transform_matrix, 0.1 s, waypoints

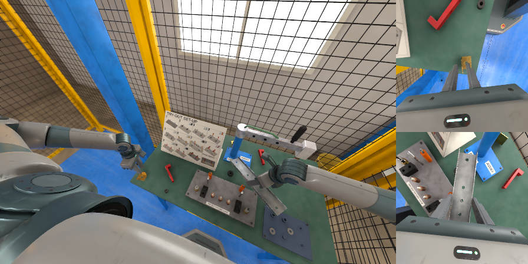R 501 -127 995, 20 24 -95, 75 -66 -1, 62. L 340 498 930, 0 -1 -100, -96 -28 0, 25. Base. Camera 128 33 1667, 63 26 -73, 39 -92 0
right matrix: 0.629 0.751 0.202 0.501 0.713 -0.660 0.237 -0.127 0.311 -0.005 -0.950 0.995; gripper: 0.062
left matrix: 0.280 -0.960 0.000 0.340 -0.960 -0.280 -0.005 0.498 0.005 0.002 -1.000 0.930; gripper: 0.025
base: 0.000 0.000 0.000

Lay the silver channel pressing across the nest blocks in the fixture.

right matrix: 0.440 0.888 0.132 0.456 0.835 -0.459 0.303 -0.071 0.330 -0.023 -0.944 1.015; gripper: 0.052
left matrix: 0.212 -0.977 -0.005 0.337 -0.977 -0.212 0.002 0.505 -0.003 0.004 -1.000 0.924
